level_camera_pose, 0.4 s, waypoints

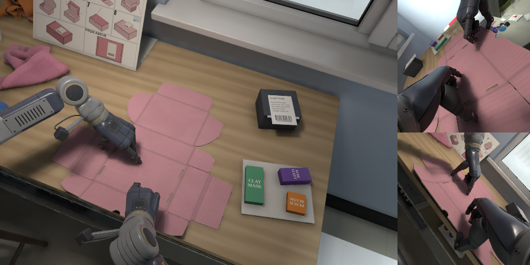R -93 783 288, -1 99 13, -6 -13 99, 32, tips 17 14 108, 16 77 108, 6 44 74, -10 40 66, -21 39 60. L -161 794 461, 1 100 0, -93 1 37, 73, tips 15 14 122, 14 -104 124, 6 -44 74, -10 -40 66, -21 -39 60. Base. Camera 807, 7 82 57, 100 -8 0
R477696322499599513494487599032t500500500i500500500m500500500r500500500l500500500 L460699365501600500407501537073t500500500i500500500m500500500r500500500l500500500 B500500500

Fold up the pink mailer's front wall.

R480687330499599515494485599027t498505497m500500499r499500500l500500499 L459702365501600500407501537059t502494501i501513503m500500501
